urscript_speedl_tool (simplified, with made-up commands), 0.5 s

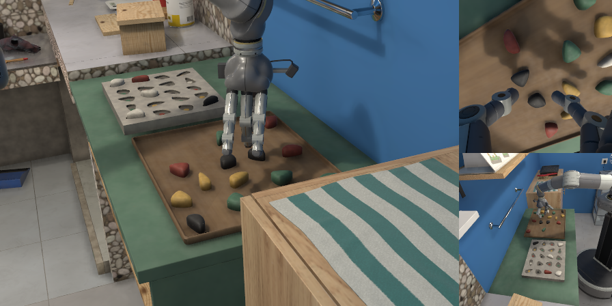R 18 537 1174, -1 100 0, -17 0 -99, 56, tips 0 -41 176, 30 125 157, 0 38 178, -30 125 157. Base. Camera 628, -2 45 89, 100 5 0

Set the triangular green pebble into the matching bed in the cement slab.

speedl(in_tool([0.128, 0.133, 0.058, 0.00, 0.01, 0.02]), a=5)
rq_move(163)
set_thumb([0.000, 0.000, 0.000])
set_index([0.000, 0.000, 0.000])
set_middle([0.000, 0.000, 0.000])
set_ring([0.000, 0.000, 0.000])
set_base([0.000, 0.000, 0.000])
